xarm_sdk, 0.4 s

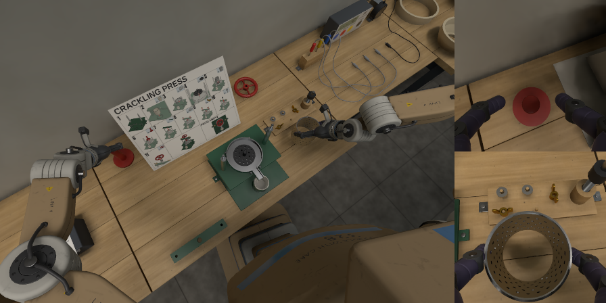R 436 -260 113, 49 4 -87, 9 -100 0, 85, tips 0 -53 146, 0 48 147. L 607 469 133, 54 -6 -84, -10 -100 0, 57, tips 0 37 146, 0 -37 146. Base. Camera 208 169 855, 31 -13 -94, -34 -94 1
right.set_servo_cartesian([436.4, -260.0, 113.1, 179.8, -29.5, 5.4])
right.set_gripper_position(573)
right.move_thumb(0.0, -53.5, 146.2)
right.move_index(0.0, 48.2, 146.6)
left.set_servo_cartesian([606.9, 468.6, 133.0, 179.8, -32.9, -5.6])
left.set_gripper_position(386)
left.move_thumb(0.0, 37.0, 145.5)
left.move_index(0.0, -36.8, 146.5)
base.move(0.0, 0.0, 0.0)

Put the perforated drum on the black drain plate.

right.set_servo_cartesian([512.3, -177.6, 159.8, 179.9, -29.4, 10.3])
right.set_gripper_position(472)
right.move_thumb(0.0, -28.3, 144.5)
right.move_index(0.0, 12.0, 139.7)
left.set_servo_cartesian([607.4, 469.6, 132.7, 179.8, -32.8, -5.6])
left.set_gripper_position(387)
left.move_thumb(0.0, 37.2, 145.6)
left.move_index(0.0, -37.1, 146.5)
